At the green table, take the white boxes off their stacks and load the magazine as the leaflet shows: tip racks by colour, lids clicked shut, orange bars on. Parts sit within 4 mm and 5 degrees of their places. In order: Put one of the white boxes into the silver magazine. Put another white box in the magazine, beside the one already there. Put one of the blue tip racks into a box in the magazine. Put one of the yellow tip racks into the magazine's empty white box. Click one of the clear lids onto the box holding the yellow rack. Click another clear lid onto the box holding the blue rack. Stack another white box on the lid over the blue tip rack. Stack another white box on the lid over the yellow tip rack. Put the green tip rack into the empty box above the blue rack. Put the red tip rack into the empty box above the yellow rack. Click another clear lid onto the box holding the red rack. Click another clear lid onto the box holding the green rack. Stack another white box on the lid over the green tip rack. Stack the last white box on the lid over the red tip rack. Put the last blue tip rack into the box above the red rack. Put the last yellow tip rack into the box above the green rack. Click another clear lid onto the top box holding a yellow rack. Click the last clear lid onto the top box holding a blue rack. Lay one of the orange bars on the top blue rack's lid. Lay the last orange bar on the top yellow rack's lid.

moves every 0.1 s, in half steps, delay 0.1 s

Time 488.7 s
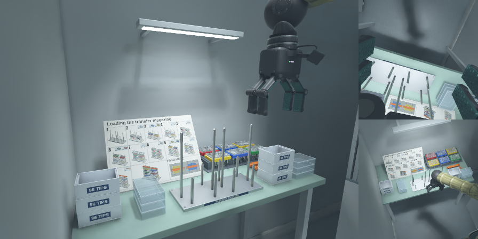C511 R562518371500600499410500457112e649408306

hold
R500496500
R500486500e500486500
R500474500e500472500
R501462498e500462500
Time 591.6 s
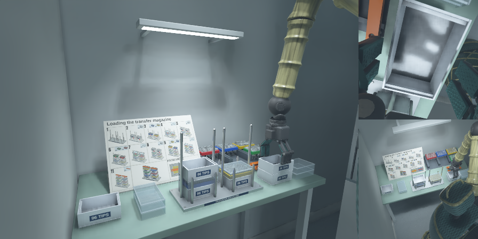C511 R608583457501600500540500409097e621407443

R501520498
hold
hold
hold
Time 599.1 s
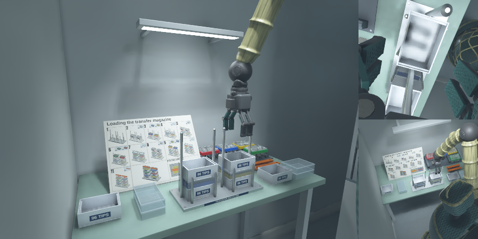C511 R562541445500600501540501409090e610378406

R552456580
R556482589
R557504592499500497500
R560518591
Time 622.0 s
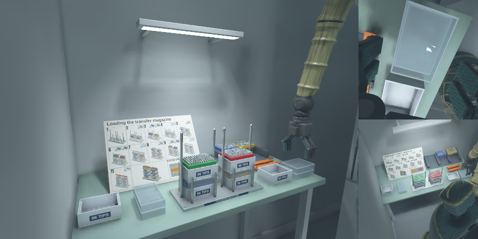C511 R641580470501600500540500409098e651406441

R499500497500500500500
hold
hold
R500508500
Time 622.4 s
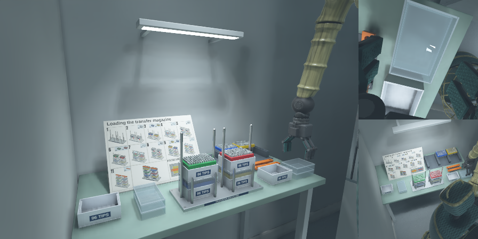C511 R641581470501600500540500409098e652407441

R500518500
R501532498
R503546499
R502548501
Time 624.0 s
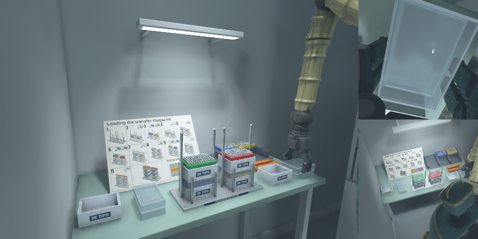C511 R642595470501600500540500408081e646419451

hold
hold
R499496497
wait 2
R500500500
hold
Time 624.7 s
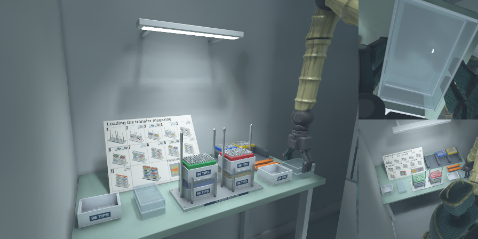C511 R642595470501600500540500408081e646419451

R500498500
R499486497
R499472497
R497450498
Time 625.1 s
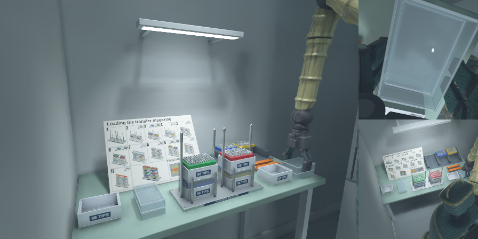C511 R642592470501600500540500408081e647416449

R492428498
R482410491
R470402487e509422431
R458402484
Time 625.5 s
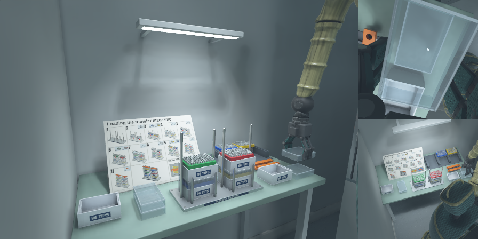C511 R638574469501600501540500408081e651401437

R450408482500500500500
R441414479
R433420476
R428426473
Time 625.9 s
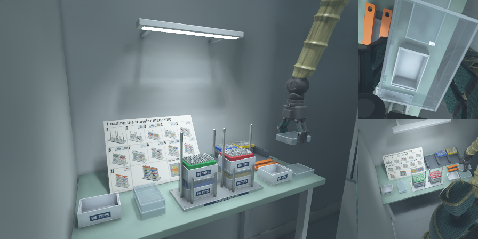C511 R626556464501600501540501408081e648387422

R420430473
R417434471
R415440470
R412446468
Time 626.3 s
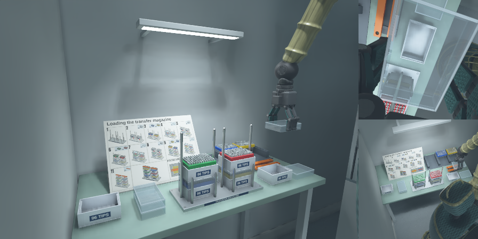C511 R612543459502600501540500408081e643380412

R409450469
R406454467
R404458466
R404464466
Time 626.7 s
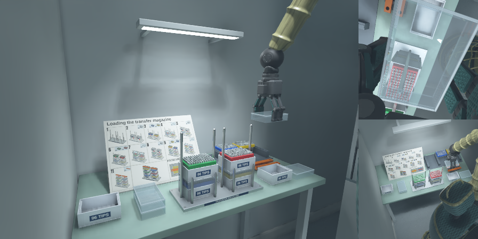C511 R590531451502600501540500408081e632373400

R401470467
R398480465
R399490466
R412508468
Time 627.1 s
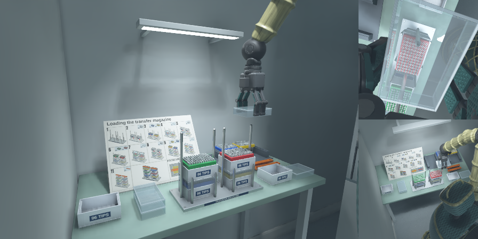C511 R569526444502600501540500408081e620371396

R431526475
R462532486
R486530496
hold
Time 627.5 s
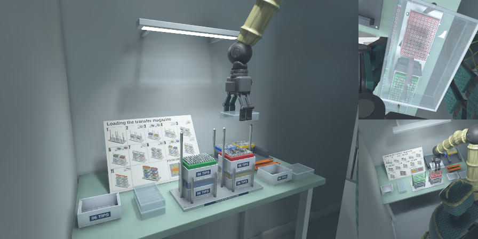C511 R559532441501600501540500408081e611374398

hold
R499500497
hold
hold
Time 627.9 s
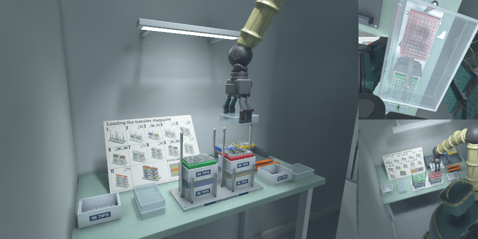C511 R559533440501600501540500408081e610374399

hold
R500500500
hold
hold
R499510502
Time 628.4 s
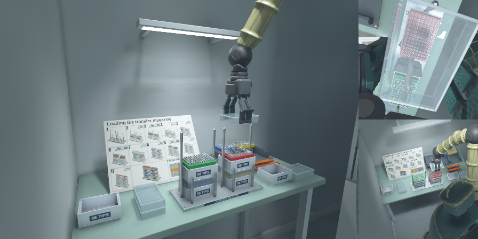C511 R559533441501600501540500408081e610374399

R499522502
R500532500
R500542500
R500558500
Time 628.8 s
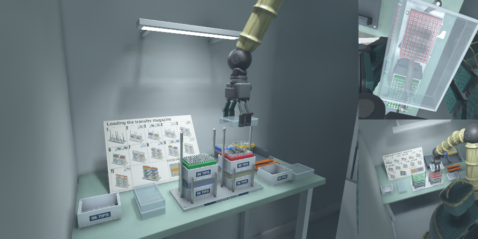C511 R559538441501600501540500409081e606378403

R498574499
R498584499
R500586500
R501572498
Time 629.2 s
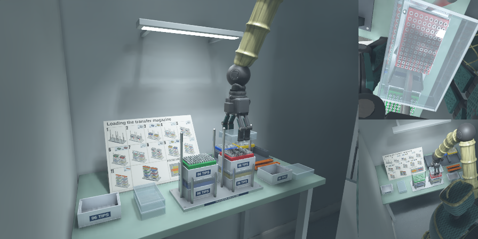C511 R559555441501600500540500408081e593387413

R501556498
R501540498
R501530498
R501522498
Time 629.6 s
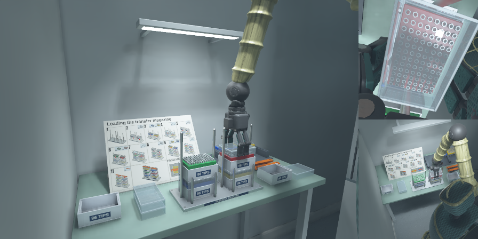C511 R559566441501600500540500408081e586393418

R500518500
R500512500
hold
hold
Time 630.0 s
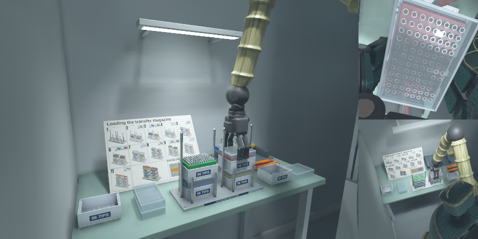C511 R559569441501600500540500409081e584396419

R500506500
R500500500
R500494500
R500490500
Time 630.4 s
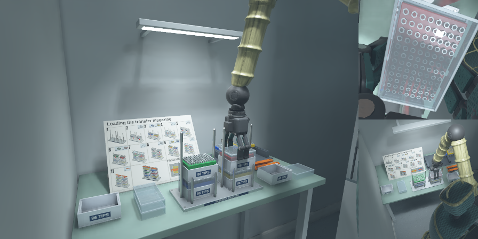C511 R559569441501600500540500408081e585395419

hold
hold
R498498499
hold
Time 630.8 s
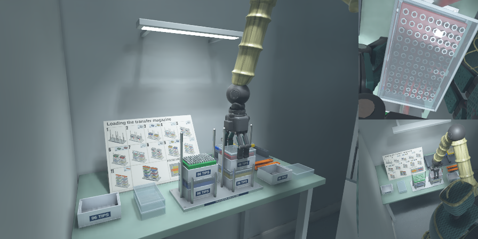C511 R559567441501600501540500409081e585394418

hold
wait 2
R501496498
hold
hold
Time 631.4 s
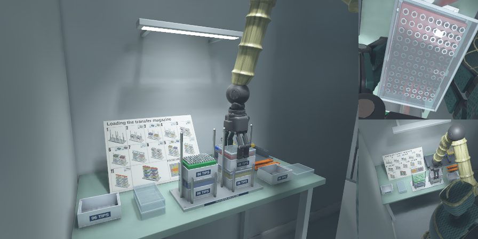C511 R559567441501600501540500408081e586394418

hold
R498500499
R498502499
R500504500
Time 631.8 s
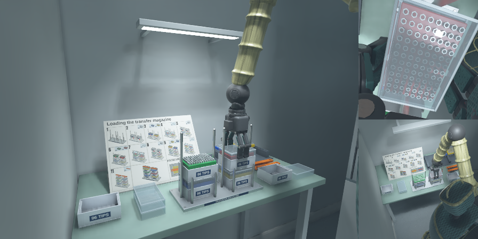C511 R559567441501600501540500408081e585394418

R501506498
R501506498
R500504500
hold
